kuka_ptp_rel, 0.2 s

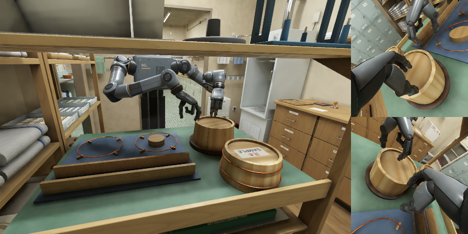R joints 55 19 -51 96 51 -72 11, 549 133 970, 0 -1 -100, 48 88 -1, 57, tips 17 10 124, 27 83 125, 6 84 125, -13 40 65. L joints -4 58 2 132 58 -71 12, 492 295 970, 1 -4 -100, -92 39 -2, 57, tips 17 -10 124, 27 -84 125, 6 -83 125, -13 -41 64. Torso joints 666. Base. Camera 1291 -103 1227, -93 21 -32, 21 98 1

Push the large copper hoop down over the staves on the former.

R: PTP_REL {A1 -4.37, A2 4.13, A3 2.21, A4 5.34, A5 -6.42, A6 -2.99, A7 11.67}
R: GRIP(87.8)
R: SET_thumb({thumb_x 0.0, thumb_y -10.6, thumb_z 0.2})
R: SET_index({index_x 0.9, index_y 11.0, index_z 0.4})
R: SET_middle({middle_x 0.0, middle_y 10.9, middle_z 0.1})
L: PTP_REL {A1 9.69, A2 -1.96, A3 -10.37, A4 -2.00, A5 -7.91, A6 -2.60, A7 11.80}
L: GRIP(86.4)
L: SET_thumb({thumb_x -0.2, thumb_y 10.3, thumb_z 0.0})
L: SET_index({index_x 0.9, index_y -8.9, index_z 0.1})
L: SET_middle({middle_x 0.0, middle_y -11.5, middle_z 0.1})
L: SET_ring({ring_x 0.1, ring_y 0.5, ring_z 1.7})
